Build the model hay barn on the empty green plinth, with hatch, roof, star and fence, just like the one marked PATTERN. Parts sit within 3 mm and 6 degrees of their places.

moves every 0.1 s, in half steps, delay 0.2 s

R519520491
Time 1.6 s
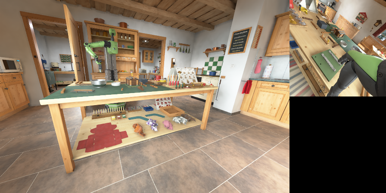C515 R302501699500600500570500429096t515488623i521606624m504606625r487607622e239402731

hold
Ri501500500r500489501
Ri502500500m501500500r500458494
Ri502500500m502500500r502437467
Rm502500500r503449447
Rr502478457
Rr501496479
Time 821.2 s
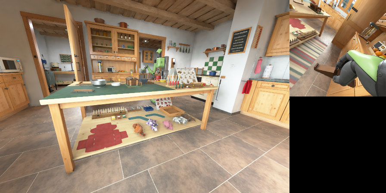C515 R492525934500600499407500464015t515532624i523562625m507563625r490543556e564526960

B542500506
B546500507
B551500508
B555500509
B559500510
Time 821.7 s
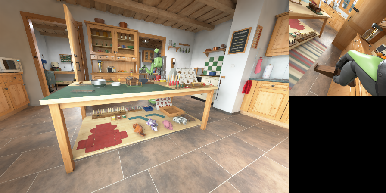C515 R471524923500600499407500462015t515532624i523562625m507563625r490543556e540526949

B562500511
B565500512
B568501513
Rt502515495m499493497 B571501514
B573501513
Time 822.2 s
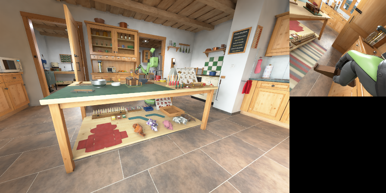C515 R445524908500600499409500459015t515532624i523562625m507563625r490543556e516526938

B574501513
B575501514
B577501513
B578501513
B578501514
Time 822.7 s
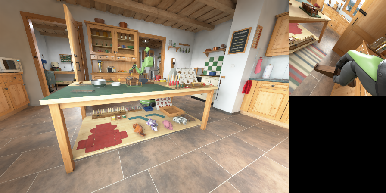C515 R407524883500600499411500454015t515532624i523562625m506563625r490543556e472526914

B578501514
B577501514
B576501514
B575501513
B574501513
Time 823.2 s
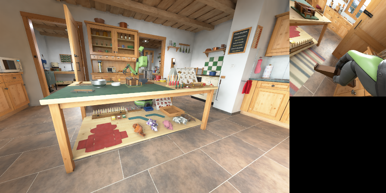C515 R372525857500600499414500450015t515532624i523562625m506563625r490543556e436526892

B571501513
B569501512
B566501511
B563501511
B561501511
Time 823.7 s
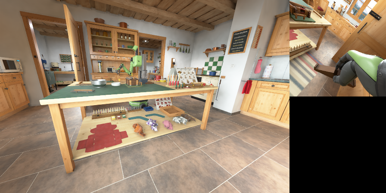C515 R344525834500600499416500446015t515532624i523562625m506563625r490543556e409526874

B557500509
B553500508
B549500509
B545500510
Rt503515495 B539500508
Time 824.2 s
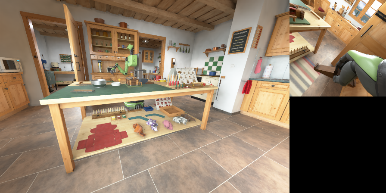C515 R319525813500600499418500443015t515532624i523562625m506563625r490543556e383526855

B535500507
B530500506
B525500506
B520500508
B515500506
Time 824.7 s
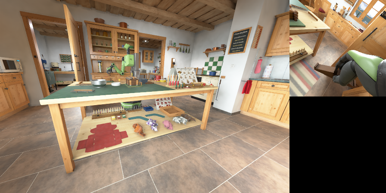C515 R303524798500600499419499441015t516532624i523562625m506563625r490543556e364526841

B509500503
hold
hold
hold
B500500502
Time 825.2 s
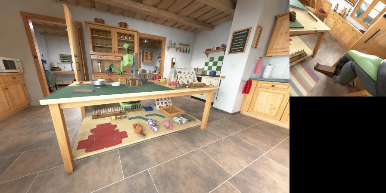C515 R298524793500600499420500440015t516532624i523562625m506563625r490543556e360525837

B500500508
B500500517
B500500527
R524504460 B500500536
B500500543
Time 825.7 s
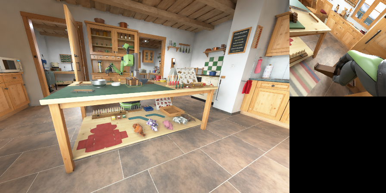C515 R300524790500600499422499438015t516532624i523562625m506563625r490543556e359525834

B500500551
B500500558
R531500466 B500500565
B500500571
R533502466502500501500 B500500576
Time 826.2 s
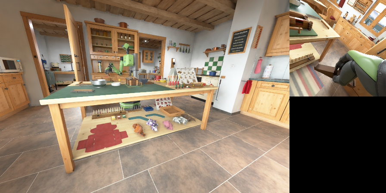C515 R307525771500600499433500426015t516532624i523562625m506563625r490543556e359525826

B500500580
B500500583
R539502476 B500500585
B500500586
Rt501515495 B500499585
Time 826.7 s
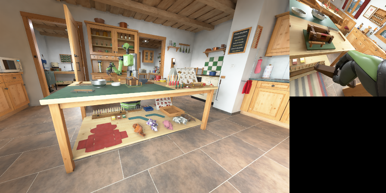C515 R326524743501600500456500410015t516532624i523562625m506563625r490543556e361525809

B500499584
B500499582
B500499579
B500499575
B500499569
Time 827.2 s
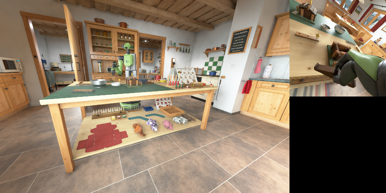C515 R364524717499600500488500401015t515532624i523562625m506563625r490543556e371525790

B500499562
B500499558
B501500553
B502500544
B501500533
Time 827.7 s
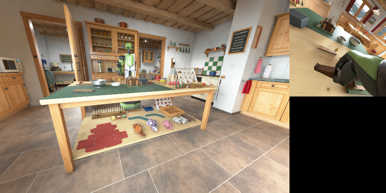C515 R388524709500600500509500400015t515532624i523562625m506563625r490543556e378525783

R497504497 B500500523
R501502498 B499500513
R500502500
hold
hold
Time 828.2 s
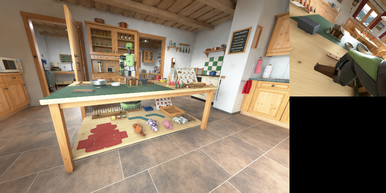C515 R402524706500600500520500402015t515532624i523562625m506563625r490543556e383525779

hold
hold
hold
R499502497500500500500 B500500494
B500500488
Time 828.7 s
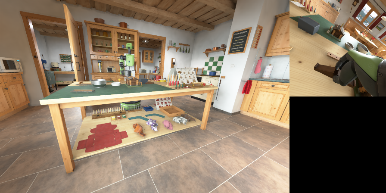C515 R401524706500600500520500402015t515532624i523562625m506563625r490543556e383525779

B500500488
R501504498
hold
hold
hold
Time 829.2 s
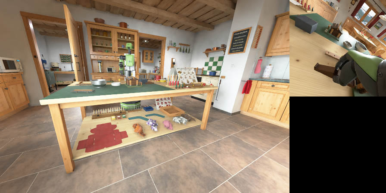C515 R398524707500600500517500401015t515532624i523562625m506563625r490543556e382525780

hold
R498500490501504498500
R497496481499508497500
R493490466498514495500
R488488453497522492500
R481484441496528489500
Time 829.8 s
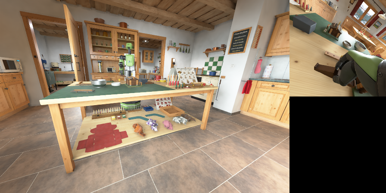C515 R398523704502600499513499401015t515532624i523562625m506563625r490543556e381525777

R477480433495532487500
R475474429493534486500
R472474430493534486500
R466478434495534487500
R459482435495534487500
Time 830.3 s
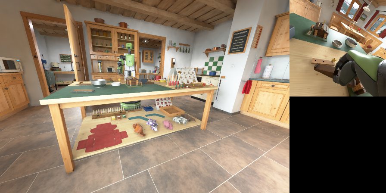C515 R392517689512599493486495401015t515532624i523562625m506563625r490543556e375520765

R452486437496534489500
R446490441498534490500
R437496445500536491500
R431502449501536494500
R425506453500536496500
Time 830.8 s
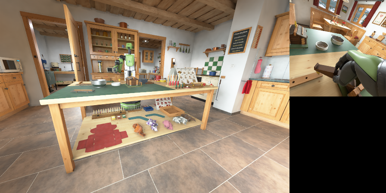C515 R380513673519597486456496410015t515532624i523562625m506563625r490543556e365513754

R420508458502536496500
R415512464503538497500
R412512467503538497500
R410512471503536499500
R409510474502536501500
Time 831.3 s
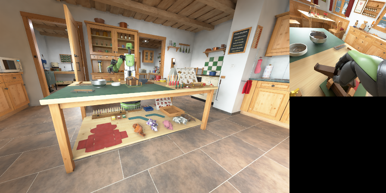C515 R357514663518597482429500430015t515532624i523562625m506563625r490543556e354506749

R409512479502536501500
R412514482500536500500
R433528483500528500500
R460544486500520500500
R486546487500510500500
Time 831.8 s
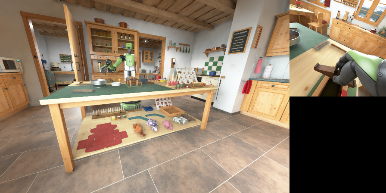C515 R333515659514597478412502453015t515532624i523562625m506563625r490543556e345500747

R503536488
R512522488
hold
hold
hold
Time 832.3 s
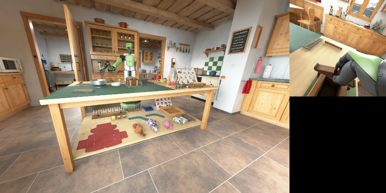C515 R325523660513596477408503461015t515532624i523562625m506563625r490543556e343500749

R514506484
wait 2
R509510489500504500500
R506514492500506500500
R507512490
R510508487
R513506486500502500500
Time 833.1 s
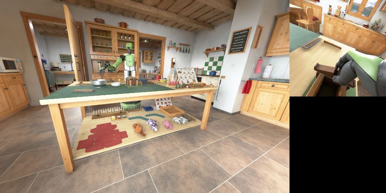C515 R324524660513596476407503463015t515532624i523562625m506563625r490543556e342500750

hold
R514506484
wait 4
R514512484
R514516484499500502500
R513520486
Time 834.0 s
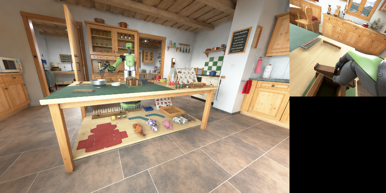C515 R324524661513596476407504464015t515532624i523562625m506563625r490543556e342500750

R513518486
R512516483
R513514482500500500500
R514512482
hold
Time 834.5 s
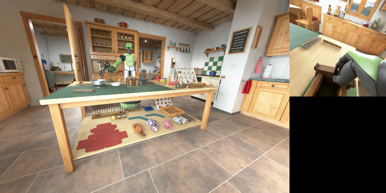C515 R324527660513596476407503463015t515532624i523562625m506563625r490543556e342501750

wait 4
Rt500507498i499495499m500496499
Rt499500500i500499500m500499500
Rt500499500i500502500m500502500
Rt500498500i500503500m500503500
Rt500497500i500504500m500504500
Rt500494500i500506500m500506500r500499502
Rt500494500m500504500r500498506
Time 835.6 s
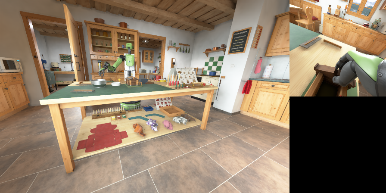C515 R324528660513596476407503463020t515530624i523565626m506565625r490543556e342501750

Rr500497507
Rm500501500r500498506
R511508485r500499505
R511502485r500500503
R514490484
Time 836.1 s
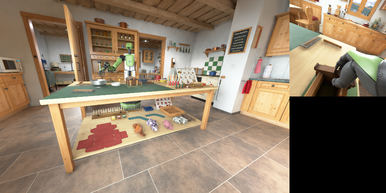C515 R324528660513596476407503463032t515524624i523570626m506570625r490540563e342501750

R514474484501502503500
R514458484
R514454484
R514464484501500503500
R514480484
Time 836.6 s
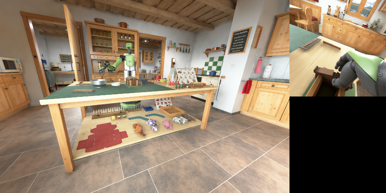C515 R324520660512596476407503464032t515524624i523570626m506570625r490540566e341499748

R514494482
hold
R516506483
hold
R513502482501500503500t500497500i500503500m500503500
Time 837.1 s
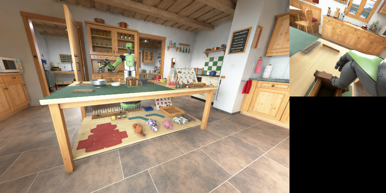C515 R324515660512596476407502463032t515524624i523570626m506570625r490540566e341497747

R504496477503496503500
R488486473507492508500
R468478468511488514500
R449468468516484518500
R434460471520480520500
R426456474521480521500
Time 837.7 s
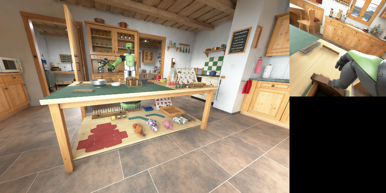C515 R317511658507598483410499457038t515521624i524573626m506573625r490540566e339491743

R420454477522480519500
R416452482522480519500
R415452488521480516500
R422456493522480514500
R430462495518482513500
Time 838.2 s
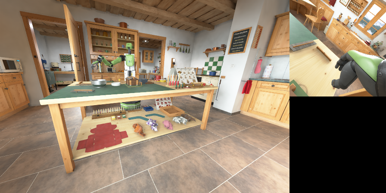C515 R296500659495600500419496441038t515521624i524573626m506573625r490540566e334480739

R445470491516486509500
R462480487510492507500
R480488482507496503500
R493494477
R499496473
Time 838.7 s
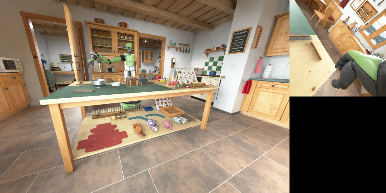C515 R279491665485598513429499429038t515521624i524573626m506573625r490540566e328469737

hold
hold
B500500504
B500500516
B500500533
R505498469 B500500550
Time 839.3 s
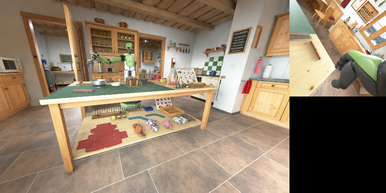C515 R279491664485598514430499429038t515521624i524573626m506573625r490540566e330469736

B500500562
R507498470 B500500569
R505498474501500503500 B500500568
B500500563
B500500552
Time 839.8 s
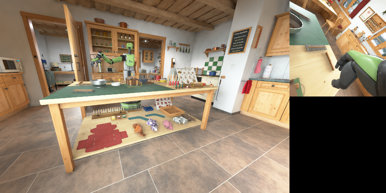C515 R310491642483598511444499417038t515521624i524573626m506573625r490540566e346469722

R505496474 B500500539
R505496474 B500500521
R505496474 B500500509
R503498475 B500500510
B501500521
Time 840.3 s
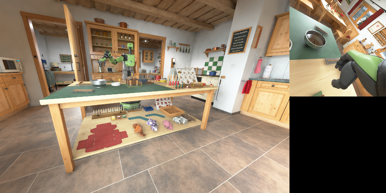C515 R343491627480598508459499409038t515521624i524573626m506573625r490540566e365469712

R512498473 B502500534
R517498472 B502500545
R516498474 B502500555
B502500563
R514496478 B503500570
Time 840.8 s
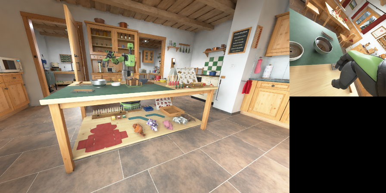C515 R366491619480598505469499405038t515521624i524573626m506573625r490540566e380469706

R517498477 B503500575
B504500579
B504500580
B505500581
B503500582
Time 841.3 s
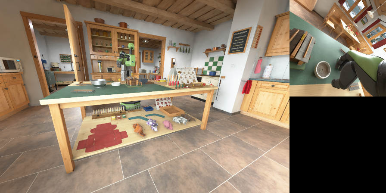C515 R417491612479598500493499400038t515521624i524573626m506573625r490540566e408469700

R516496483500500500500 B504500582
B504500578
R487488505 B503500568
B501500559
B501500551
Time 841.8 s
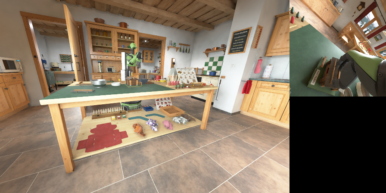C515 R488491619479598494524499403038t515521624i524573626m506573625r490540566e452468702

R502508496 B501500541
B501500530
R494502499 B501499518
hold
R496504498500502500500
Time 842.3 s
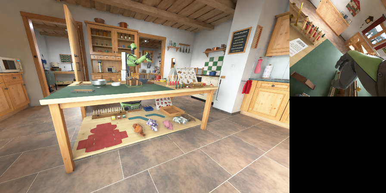C515 R517491631480598491538499407038t515521624i524573626m506573625r490540566e467468707

R499504497
hold
hold
R499502502500500500500
hold
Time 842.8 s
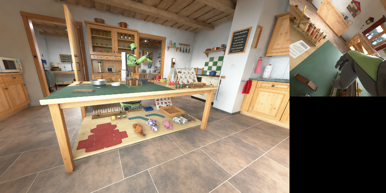C515 R519491632481598491538499408038t515521624i524573626m506573625r490540566e468468707

hold
B500500501
B500500509
B500500518
B500500520
hold
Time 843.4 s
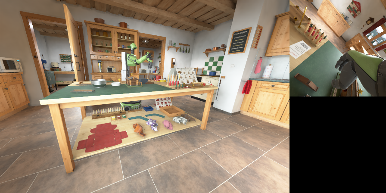C515 R523491634481598491540499408038t515521624i524573626m506573625r490540566e471468708

hold
hold
hold
hold
hold
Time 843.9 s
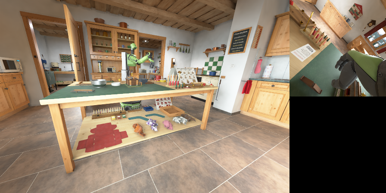C515 R527491636481598490542499409038t515521624i524573626m506573625r490540566e473468709

hold
R497492501
R497480501
R496474500500498500500
R495478502
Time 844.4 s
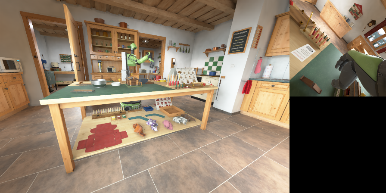C515 R527488636481598490542499409038t515521624i524573626m506573625r490540566e473467709

R496488500
hold
hold
hold
hold
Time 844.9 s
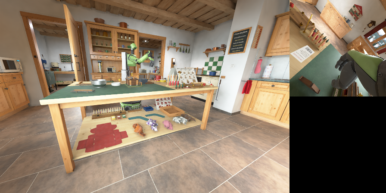C515 R526485636481598490543499410038t515521624i524573626m506573625r490540566e473466708

hold
R497504501
hold
hold
R500504500
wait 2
R497506501
R497514501e500508500
R498526499e501522498
R500540500e501534498
